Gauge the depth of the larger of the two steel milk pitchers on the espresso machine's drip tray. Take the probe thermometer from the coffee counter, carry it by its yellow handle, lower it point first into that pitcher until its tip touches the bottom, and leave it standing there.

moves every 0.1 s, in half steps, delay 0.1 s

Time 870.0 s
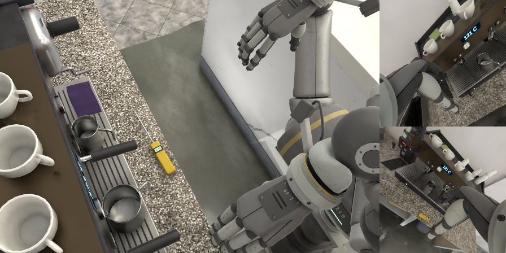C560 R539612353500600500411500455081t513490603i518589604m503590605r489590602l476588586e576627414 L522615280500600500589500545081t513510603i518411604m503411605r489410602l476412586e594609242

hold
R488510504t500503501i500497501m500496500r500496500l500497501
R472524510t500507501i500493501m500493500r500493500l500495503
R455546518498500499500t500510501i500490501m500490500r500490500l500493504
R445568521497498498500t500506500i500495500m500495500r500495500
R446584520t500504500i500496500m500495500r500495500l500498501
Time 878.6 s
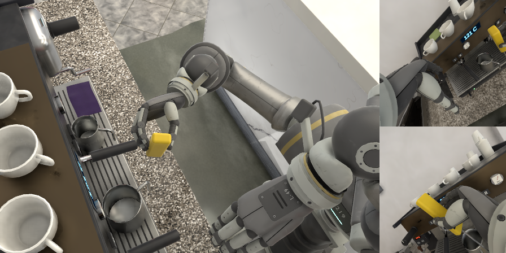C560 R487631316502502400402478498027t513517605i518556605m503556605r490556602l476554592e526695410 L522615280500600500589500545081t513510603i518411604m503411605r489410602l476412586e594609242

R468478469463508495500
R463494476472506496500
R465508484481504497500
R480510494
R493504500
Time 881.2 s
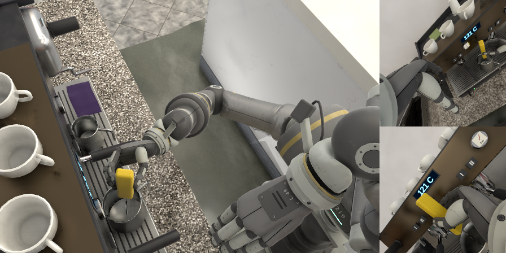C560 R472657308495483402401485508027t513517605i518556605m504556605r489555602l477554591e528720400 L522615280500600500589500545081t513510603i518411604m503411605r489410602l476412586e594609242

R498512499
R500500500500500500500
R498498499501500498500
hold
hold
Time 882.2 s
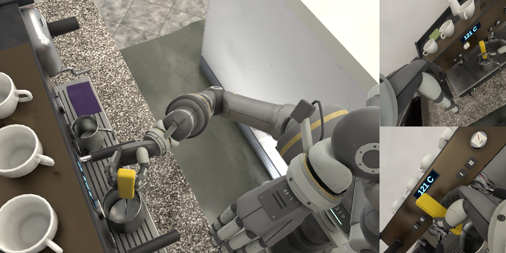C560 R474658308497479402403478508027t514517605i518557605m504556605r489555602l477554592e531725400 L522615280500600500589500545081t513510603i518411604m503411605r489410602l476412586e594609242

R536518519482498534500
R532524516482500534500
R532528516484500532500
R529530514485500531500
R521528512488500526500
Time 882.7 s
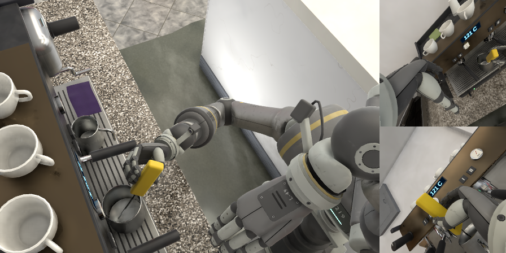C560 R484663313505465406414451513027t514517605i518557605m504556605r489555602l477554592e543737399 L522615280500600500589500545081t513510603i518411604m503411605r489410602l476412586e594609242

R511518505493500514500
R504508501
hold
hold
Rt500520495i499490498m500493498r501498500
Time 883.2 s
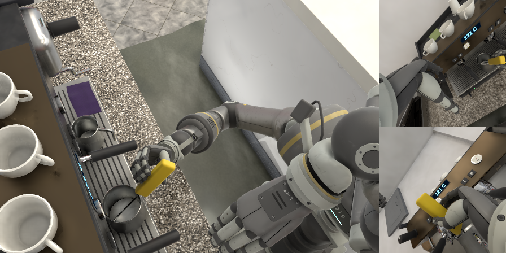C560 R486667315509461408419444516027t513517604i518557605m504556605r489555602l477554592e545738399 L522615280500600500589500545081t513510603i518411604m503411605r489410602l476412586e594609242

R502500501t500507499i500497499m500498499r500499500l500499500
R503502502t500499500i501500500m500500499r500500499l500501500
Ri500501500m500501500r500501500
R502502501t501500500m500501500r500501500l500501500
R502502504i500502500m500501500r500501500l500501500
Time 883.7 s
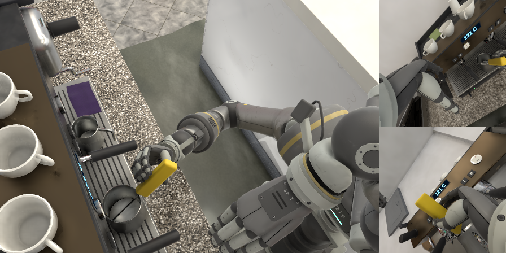C560 R486667315509461408418444516031t513514605i518558605m504557605r489557602l477556592e546739399 L522615280500600500589500545081t513510603i518411604m503411605r489410602l476412586e594609242

R502502518t501498500i500503500m500503500r500503500l500503500
R500500536t500496499i500506500m500507500r500508500l500508500
R499492559t499494499i500509500m500509500r500510500l500511500
R497484577t499493500i500511500m500511500r500511500l500513500
R497482584t499492500i500512500m499511500r500511500l500513499
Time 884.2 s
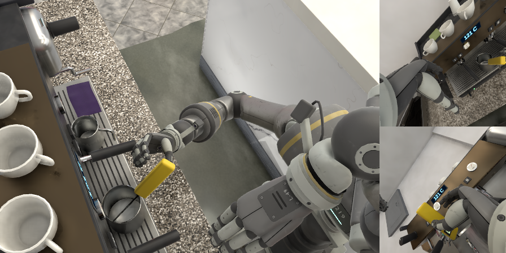C560 R486666327508461408418444516047t513509604i518568605m504568605r489568602l477568592e551731410 L522615280500600500589500545081t513510603i518411604m503411605r489410602l476412586e594609242

R497484584t500491500i500511500m499511500r500511500l500511498
R498488575t500492500i500509500m500509500r500510500l500509498
R499490559m500506500
R498494532
hold
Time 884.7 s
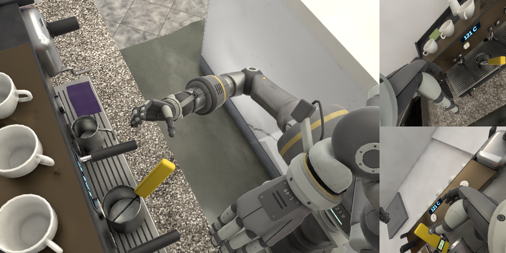C560 R486662345508462408418444516070t513498604i518581606m503580605r489581602l477580590e560720422 L522615280500600500589500545081t513510603i518411604m503411605r489410602l476412586e594609242

hold
hold
hold
hold
R500500500
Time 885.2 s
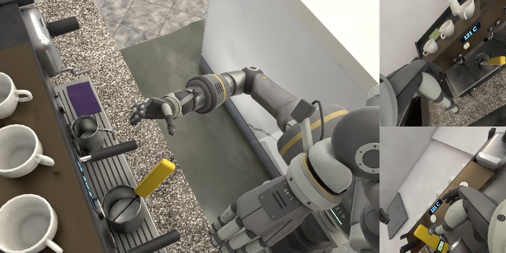C560 R486662345508461408418444516070t513498604i518581606m503581605r489581602l477580590e560720422 L522615280500600500589500545081t513510603i518411604m503411605r489410602l476412586e594609242

hold
hold
hold
hold
hold
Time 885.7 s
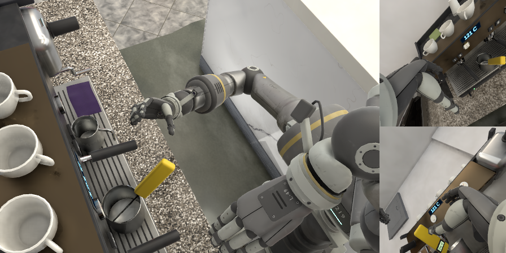C560 R486662345508461408418444516070t513498604i518581606m503581605r489581602l477580590e560720422 L522615280500600500589500545081t513510603i518411604m503411605r489410602l476412586e594609242

done
